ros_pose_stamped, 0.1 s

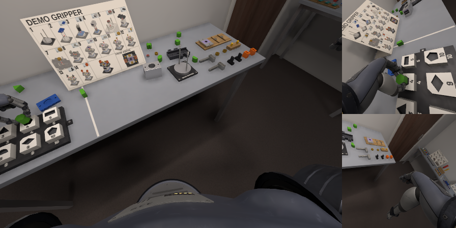R 340 -460 307, 0 0 -100, 87 -50 0, 96, tips 15 -12 123, 21 106 124, 4 106 125, -13 107 122, -28 104 102. L 477 513 65, 0 0 -100, -79 61 0, 24, tips 15 -26 124, 24 -66 125, 6 -65 125, -10 -43 56, -22 -42 51. Base. Camera 119 -11 506, 54 -8 -84, -15 -99 0
right_pose: {position: {x: 0.3405, y: -0.4601, z: 0.3074}, orientation: {x: -0.866, y: -0.501, z: -0.002, w: 0.000}}
right_gripper: {position: 0.0960}
right_thumb: {thumb_x: 0.0150, thumb_y: -0.0120, thumb_z: 0.1231}
right_index: {index_x: 0.0211, index_y: 0.1057, index_z: 0.1242}
right_middle: {middle_x: 0.0040, middle_y: 0.1063, middle_z: 0.1253}
right_ring: {ring_x: -0.0125, ring_y: 0.1067, ring_z: 0.1216}
right_little: {little_x: -0.0281, little_y: 0.1044, little_z: 0.1022}
left_pose: {position: {x: 0.4765, y: 0.5125, z: 0.0646}, orientation: {x: -0.439, y: 0.899, z: 0.001, w: 0.001}}
left_gripper: {position: 0.0240}
left_thumb: {thumb_x: 0.0153, thumb_y: -0.0265, thumb_z: 0.1241}
left_index: {index_x: 0.0241, index_y: -0.0656, index_z: 0.1251}
left_middle: {middle_x: 0.0062, middle_y: -0.0652, middle_z: 0.1255}
left_ring: {ring_x: -0.0104, ring_y: -0.0426, ring_z: 0.0560}
left_little: {little_x: -0.0219, little_y: -0.0416, little_z: 0.0513}
base: {forward: 0.0000, left: 0.0000, turn_left: 0.000}

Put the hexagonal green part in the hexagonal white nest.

right_pose: {position: {x: 0.3405, y: -0.4602, z: 0.3074}, orientation: {x: -0.865, y: -0.501, z: -0.002, w: 0.001}}
right_thumb: {thumb_x: 0.0149, thumb_y: -0.0120, thumb_z: 0.1231}
left_pose: {position: {x: 0.4767, y: 0.5122, z: 0.0650}, orientation: {x: -0.439, y: 0.898, z: 0.001, w: 0.001}}
left_gripper: {position: 0.0090}
left_thumb: {thumb_x: 0.0164, thumb_y: -0.0474, thumb_z: 0.1172}
left_index: {index_x: 0.0226, index_y: -0.0552, index_z: 0.1222}
left_middle: {middle_x: 0.0060, middle_y: -0.0538, middle_z: 0.1212}
left_ring: {ring_x: -0.0107, ring_y: -0.0427, ring_z: 0.0556}
left_little: {little_x: -0.0212, little_y: -0.0407, little_z: 0.0522}
